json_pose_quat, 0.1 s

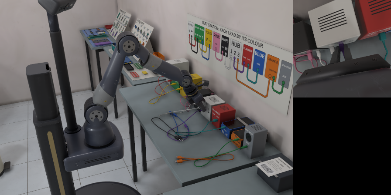R 614 -59 860, 49 0 -87, 1 -100 0, 15. Base. Camera -90 -1303 1638, 27 85 -45, 95 -32 -4
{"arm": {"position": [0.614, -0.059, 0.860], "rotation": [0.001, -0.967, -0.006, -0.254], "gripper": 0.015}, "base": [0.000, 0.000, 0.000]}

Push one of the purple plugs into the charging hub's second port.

{"arm": {"gripper": 0.030}}
